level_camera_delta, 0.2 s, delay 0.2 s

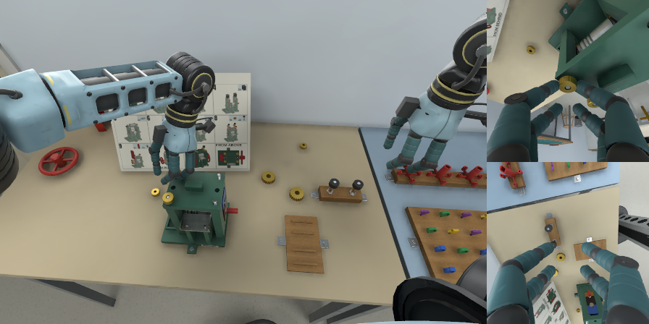R 306 358 301, -1 100 1, -24 0 -97, 36, tips 19 -26 131, 19 26 131, -19 26 131, -19 -26 131. L -167 436 316, -33 90 -29, 66 0 -75, 20, tips 19 18 132, 19 -18 131, -19 -15 131, -19 15 131. Base. Camera 1487, 0 78 62, 100 0 0

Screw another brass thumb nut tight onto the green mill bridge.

R500500500500500500501t500500500i500500500m500500500r500500500 L499500500500500500482t500465476i500548461m500545465r500456465
